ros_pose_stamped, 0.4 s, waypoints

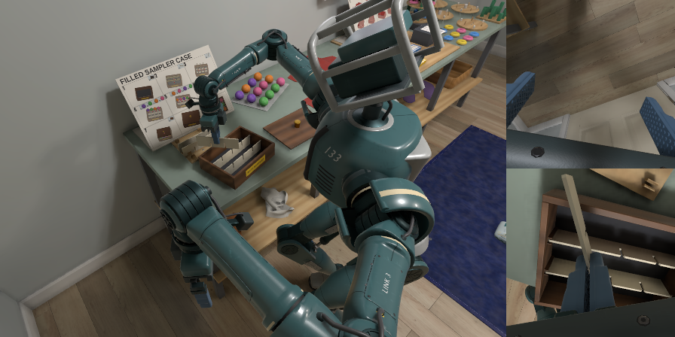R 418 -304 121, -4 4 -100, -29 -96 -3, 2. L 408 274 268, 0 0 -100, 0 100 0, 110. Base. Camera 314 570 842, -2 -70 -71, -100 6 -4
right_pose: {position: {x: 0.4180, y: -0.3042, z: 0.1208}, orientation: {x: -0.989, y: 0.145, z: 0.024, w: 0.019}}
right_gripper: {position: 0.0019}
left_pose: {position: {x: 0.4085, y: 0.2739, z: 0.2678}, orientation: {x: 0.000, y: -1.000, z: 0.002, w: 0.002}}
left_gripper: {position: 0.1100}
base: {forward: 0.0000, left: 0.0000, turn_left: 0.000}

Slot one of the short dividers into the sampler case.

right_pose: {position: {x: 0.3876, y: -0.2689, z: 0.1216}, orientation: {x: -0.930, y: 0.365, z: 0.038, w: 0.037}}
right_gripper: {position: 0.0002}
left_pose: {position: {x: 0.4084, y: 0.2738, z: 0.2681}, orientation: {x: 0.000, y: -1.000, z: 0.002, w: 0.001}}
base: {forward: -0.0002, left: -0.0001, turn_left: 0.000}
